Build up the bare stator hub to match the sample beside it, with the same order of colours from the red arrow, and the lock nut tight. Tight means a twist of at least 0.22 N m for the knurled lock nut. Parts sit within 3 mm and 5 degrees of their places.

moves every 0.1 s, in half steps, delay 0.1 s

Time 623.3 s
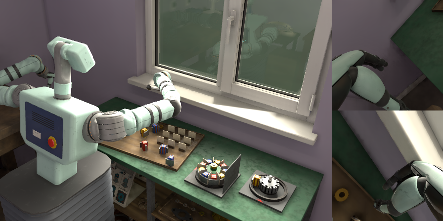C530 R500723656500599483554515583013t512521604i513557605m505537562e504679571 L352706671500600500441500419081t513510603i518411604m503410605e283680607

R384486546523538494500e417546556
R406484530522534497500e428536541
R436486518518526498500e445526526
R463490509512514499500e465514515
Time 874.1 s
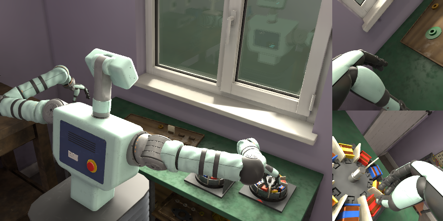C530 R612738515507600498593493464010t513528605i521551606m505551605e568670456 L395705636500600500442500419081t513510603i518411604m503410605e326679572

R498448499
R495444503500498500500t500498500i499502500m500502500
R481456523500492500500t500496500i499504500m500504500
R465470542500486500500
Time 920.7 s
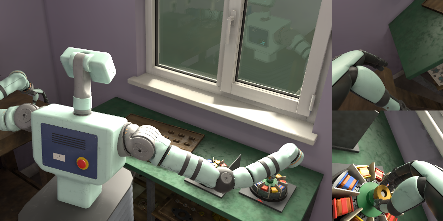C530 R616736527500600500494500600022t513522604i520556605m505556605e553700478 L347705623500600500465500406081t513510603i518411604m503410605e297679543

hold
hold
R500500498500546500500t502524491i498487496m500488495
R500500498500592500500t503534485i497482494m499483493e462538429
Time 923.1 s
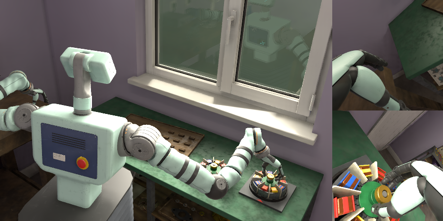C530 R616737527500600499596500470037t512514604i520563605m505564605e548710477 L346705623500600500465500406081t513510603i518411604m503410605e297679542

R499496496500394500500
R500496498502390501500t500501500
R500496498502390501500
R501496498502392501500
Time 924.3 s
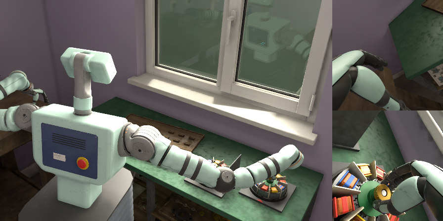C530 R616737527500600500494500600025t513520605i520558605m505557606e554699477 L347705623500600500465500406081t513510603i518411604m503410605e297679543

R498496499t501515496i499494499m500494497
R498496499500508500500t503529489i499488496m499488494
R498496499500546500500t504537483i498482494m499482492e480522460
R498496499498588500500m499483492
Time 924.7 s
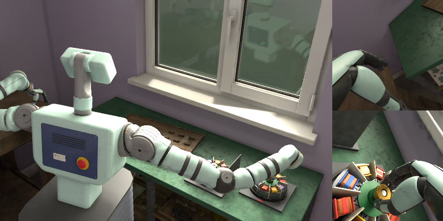C530 R616737527500600500509500600021t512522604i520557605m505555604e552701473 L347705623500600500465500406081t513510603i518411604m503410605e297679543

R498496499500606500500t505536483i497482494e464516431
R496496499501608498500
R498496500501608498500e486500470
R498496500502608500500
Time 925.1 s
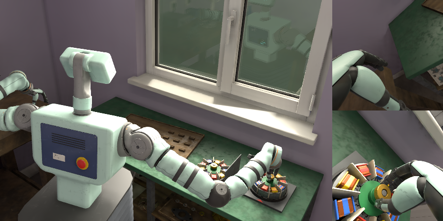C530 R616737527500600499578501562020t511523604i519557605m504555604e546703462 L346705622500600500465500406081t513510603i518411604m503410605e297679543

R498496500500610500500
R498496500500610498500e518508547
R500496500500610498500
R500496500500610500500
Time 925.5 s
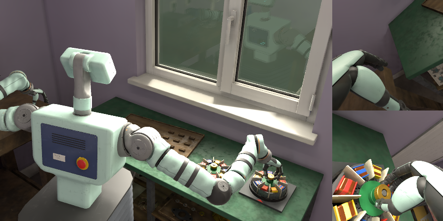C530 R616737527499600500599501485020t511523604i519557605m504555604e549704470 L346705623500600500465500406081t513510603i518411604m503410605e297679543

R500496500498612500500
R502496500498604499500t505528489i499486496m501487495
R500496500498564499500t502510498i500495499m500496499
Rt501500500i500501500m500501500
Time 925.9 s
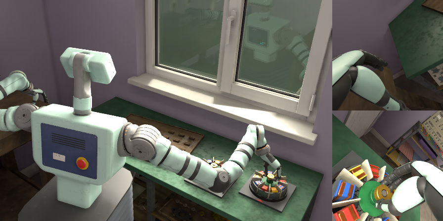C530 R616737527500600501566500425021t510522604i520557605m504556605e551709490 L346706623500600500465500406081t513510603i518411604m503410605e297679543

R501498498498490500500t501499500i499502500
R500498498498470500500t501499500i499502500m500501500
R500498498500464500500t501499500i499503500m500502500
R500498498500464500500t501494500i500506500m500506500
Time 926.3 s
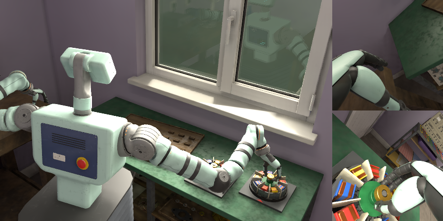C530 R616737527500600500578500437026t511520605i519560605m504558605e552708485 L346705622500600500465500406081t513510603i518411604m503410605e297679542

R500496498500462500500t502493500i500506500m501508500
R500496498500458500500i501503500m501506500
R500496498500434500500t501498500i501500500m501502500
R498498499502406501500t500501500
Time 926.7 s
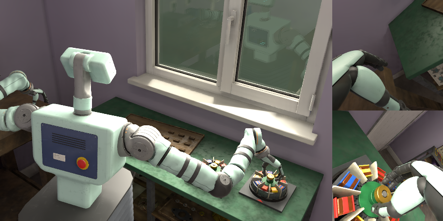C530 R616737527500600499595500470038t512514605i520564605m505565605e551704474 L347705623500600500465500406081t513510603i518411604m503410605e297679543

R497496497502394501500
R499496496502390500500t500501500
R501498498502390500500
R501498498502392501500e496500491
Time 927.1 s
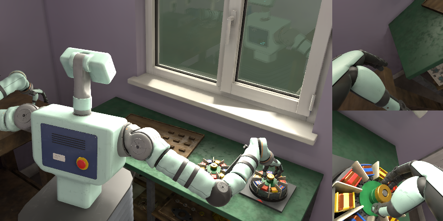C530 R616737527500600499587501550036t512515605i520564605m505564605e547701461 L346705622500600500465500406081t513510603i518411604m503410605e297679543

R501496498502392501500
R500496498502392501500t500503500i500497500m500498500
R500496498502390500500t500505500i500495500m500496500
R498496499502398500500t500505500m500496500
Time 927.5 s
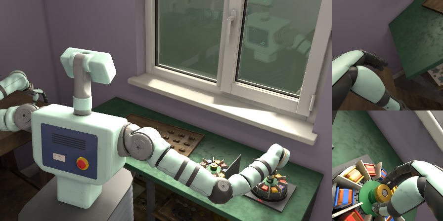C530 R616737527500600499522501597032t512517605i520561605m505562605e551700469 L346705623500600500465500406081t513510603i518411604m503410605e297679543

R498494500502436501500t500505500i500495500m500496500
Rt500504500i500495500m500496500
R498496499500496500500t500499500i500495500m500496500
Rt500499500i499500500m500496500
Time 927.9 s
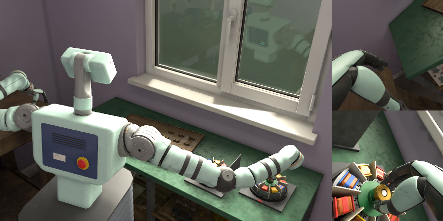C530 R616737527500600501494499600025t512519605i521557606m505558605e554698476 L347705623500600500465500406081t513510603i518411604m503410605e297679543

Rm500498501
R498498499498508500500t501516496i499492498m500495498
R498498499498546500500t503529490i498485496m500489495e480516460
R499498496498588500500t503529489i498485495m500488494
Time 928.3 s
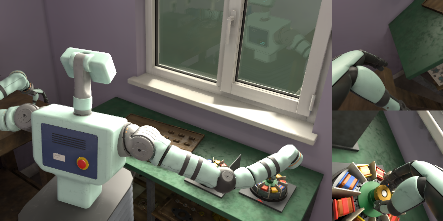C530 R616737527500600499509501600022t511521604i520556605m505556605e552699472 L347705623500600500465500406081t513510603i518411604m503410605e297679543

R499496496500606500500t505529489i498485495m500488495e468508428
R498496499501610498500t505531487i498483494m499486494
R498496499501610498500t506534485i498481493m499484493e488492468
R498496500502608500500t507535483i497480492m499483492
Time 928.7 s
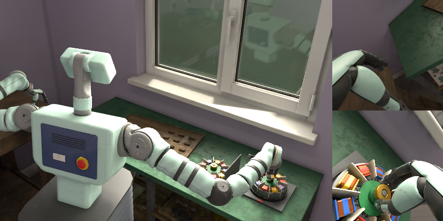C530 R616737527500600499578501562021t511523604i521556605m505556605e547699460 L346705622500600500465500406081t513510603i518411604m503410605e297679543

R498498500502610500500
R498496500500610498500t508535483
R498496500500610498500
R500496500500610498500
